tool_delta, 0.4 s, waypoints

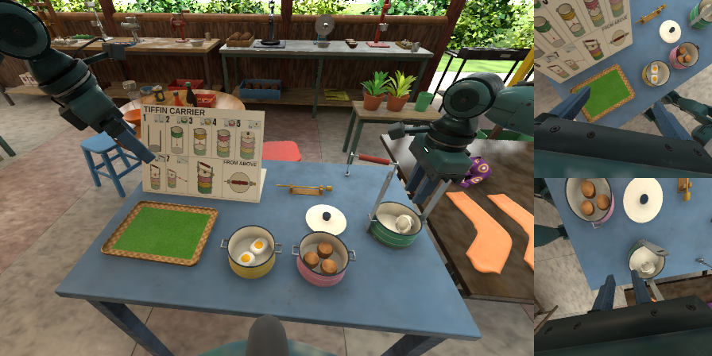R 319 340 358, -1 100 0, 8 0 100, 28. L -255 235 388, 31 92 23, 64 -1 -77, 109. Base. Head 0 40. Camera 1387, 0 64 77, 100 0 0

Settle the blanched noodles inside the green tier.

R455512576499499507500 L500500501500499501500 B500500500 E500500
